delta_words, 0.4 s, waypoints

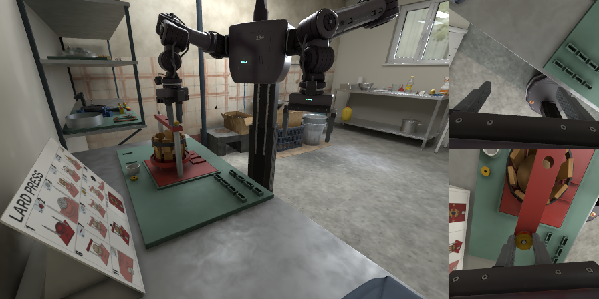R -185 182 763, 0 100 0, 61 0 79, 27. L 242 186 597, 0 100 0, -87 0 49, 110. Base. Camera 451, 0 36 93, 100 0 0

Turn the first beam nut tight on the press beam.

R left 1 away 1 cw 52 close 27 L right 0 tipaway 0 B500500500
